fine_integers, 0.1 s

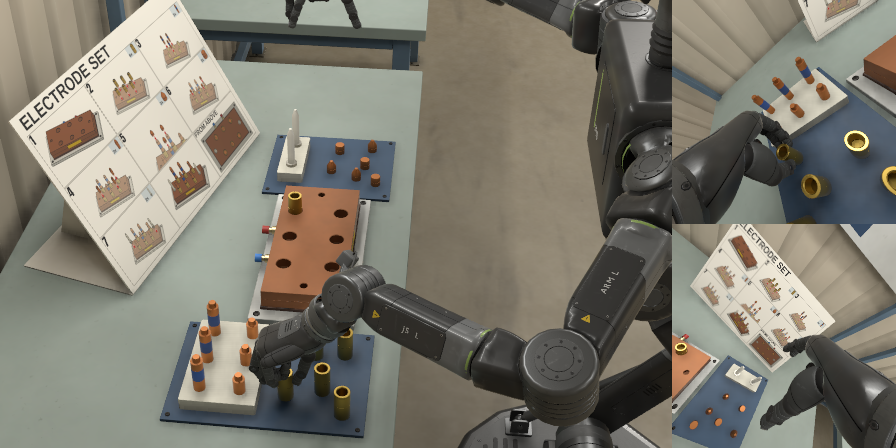R 550 -288 321, 0 0 -100, 100 0 0, 96, tips 15 -12 123, 24 105 124, 6 106 125, -10 40 66, -22 39 59. L 542 340 48, 0 0 -100, -100 0 0, 18, tips 15 -30 124, 24 -63 125, 6 -63 125, -10 -41 64, -21 -39 57. Base. Camera 359 1396 1192, 8 -78 -62, -99 -10 0
55021,-28847,32106,-22197,-22198,35,9600,1506,-1230,12298,2394,10535,12436,607,10631,12533,-1004,3990,6634,-2158,3912,5943,54190,34011,4825,22180,-22200,29,1755,1501,-3038,12381,2397,-6282,12532,640,-6305,12511,-978,-4061,6392,-2142,-3924,5750,0,0,0

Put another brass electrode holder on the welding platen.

55009,-28836,32122,-22189,-22190,18,9600,1492,-1200,12307,2357,10552,12429,544,10632,12533,-1033,3985,6690,-2130,3871,5989,54057,32433,7488,22186,-22214,52,179,1632,-4551,11893,2268,-5406,12234,540,-5405,12111,-980,-4065,6180,-2042,-4024,5450,-11,19,1
